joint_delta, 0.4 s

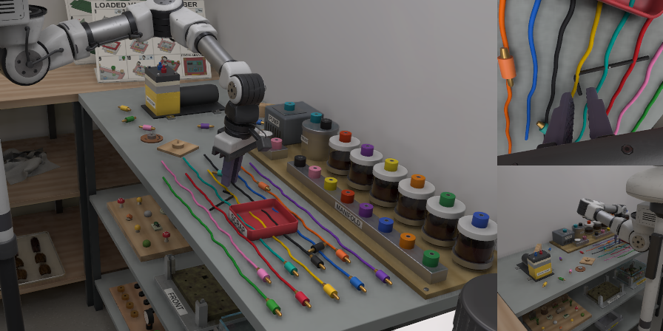R joints -2 103 103 100 76 83 -24, 583 -342 42, -5 15 -99, -94 -33 0, 16. Torso joints 650. Base. Camera -174 -1436 680, 54 73 -41, 82 -58 5

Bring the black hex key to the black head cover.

R598473553363440626546500 B500500500
